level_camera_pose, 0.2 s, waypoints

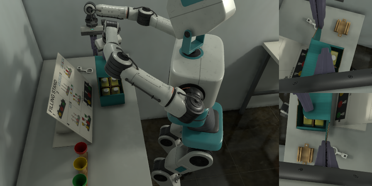R -259 865 1179, 2 97 -24, -99 -1 -12, 2. L -189 824 1091, -23 91 34, 83 0 55, 0. Base. Camera 1041, 0 71 70, 100 0 0
R435716545502597476401499488002 L453706523477591534583500555000 B500500500

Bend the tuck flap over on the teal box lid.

R435717545503597476401500488000 L452698523477591534583500555026
